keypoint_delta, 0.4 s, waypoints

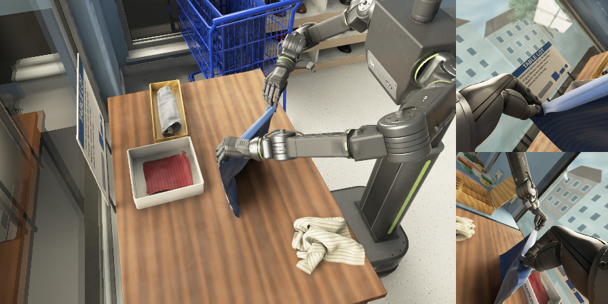R 128 807 952, -20 91 -37, -43 -42 -80, 0, tips 11 30 105, 16 40 105, 3 40 107, -10 38 102, -23 40 92. L -44 811 727, -53 84 14, 81 54 -21, 0, tips 14 -31 105, 21 -39 104, 5 -39 106, -11 -38 103, -24 -40 92. Base. Camera 1906, -2 74 68, 100 3 0

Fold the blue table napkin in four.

R499461507498497488496490482t504523490i500488495m502491495r500500500l500500500 L496457504492497492492496490t501480492i495509496m499507496r500500500l500499500 B500500500
